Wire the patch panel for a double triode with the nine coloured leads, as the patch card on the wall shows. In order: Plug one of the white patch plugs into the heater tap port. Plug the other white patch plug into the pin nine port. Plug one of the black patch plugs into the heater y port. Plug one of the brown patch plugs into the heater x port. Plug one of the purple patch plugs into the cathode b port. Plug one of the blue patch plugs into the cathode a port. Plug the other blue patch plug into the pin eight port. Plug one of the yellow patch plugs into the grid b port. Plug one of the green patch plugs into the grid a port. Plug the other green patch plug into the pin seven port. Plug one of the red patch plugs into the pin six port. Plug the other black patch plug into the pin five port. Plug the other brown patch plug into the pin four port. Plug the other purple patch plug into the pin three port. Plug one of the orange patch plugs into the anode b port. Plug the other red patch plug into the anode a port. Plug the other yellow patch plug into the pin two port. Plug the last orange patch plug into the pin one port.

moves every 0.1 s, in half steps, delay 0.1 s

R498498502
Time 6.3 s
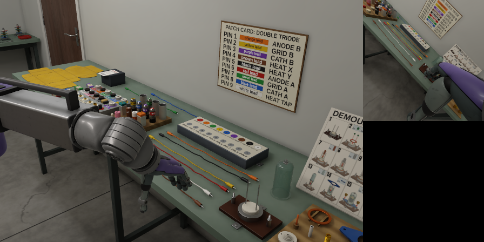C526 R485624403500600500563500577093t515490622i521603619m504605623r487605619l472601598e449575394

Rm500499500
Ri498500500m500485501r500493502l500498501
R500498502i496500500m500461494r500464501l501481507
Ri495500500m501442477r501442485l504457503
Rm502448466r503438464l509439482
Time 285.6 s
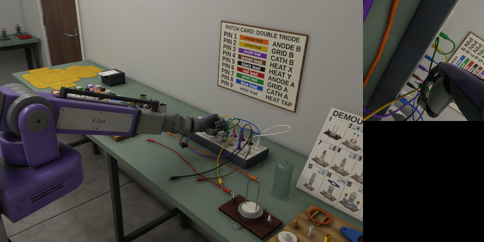C526 R547656541589517458541504591000t517537604i519558603m507532570r492529564l483531556e475633520

R514498480
R510498486
hold
hold
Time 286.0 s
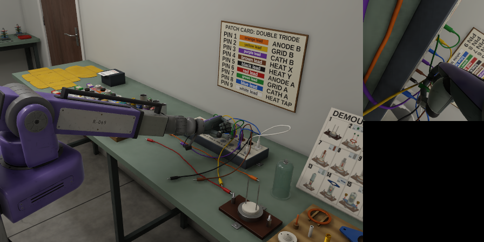C526 R551656537589517458542504591000t517537604i519558603m507532570r492529564l483531556e478633517

hold
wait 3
R500498500
hold
hold
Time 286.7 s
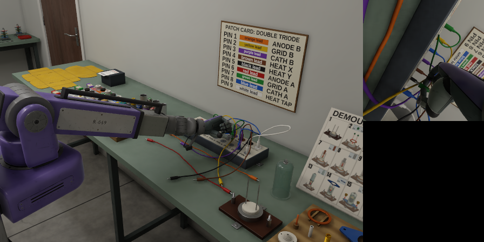C526 R551656537589517458542504591000t517537604i519558603m507532570r492529564l483531556e478633517

hold
hold
hold
R490500510
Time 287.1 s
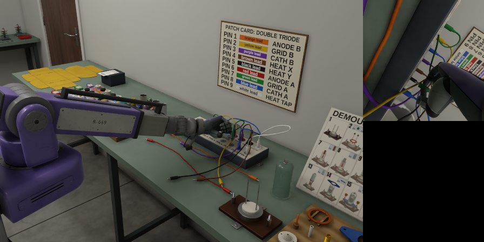C526 R551656537589517458542504591000t517537604i519558603m507532570r492529564l483531556e478633517

R480500522
R471500529
R471500533
R475504529
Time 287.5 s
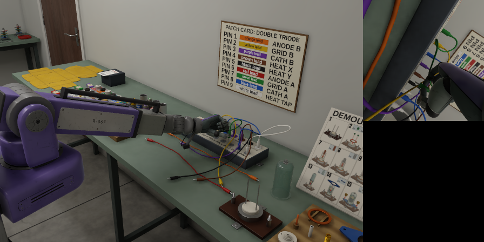C526 R548656541589517458542504591000t517537604i519558603m507532570r492529564l483531556e475633520

R482506522
R490506510
R496504502
hold
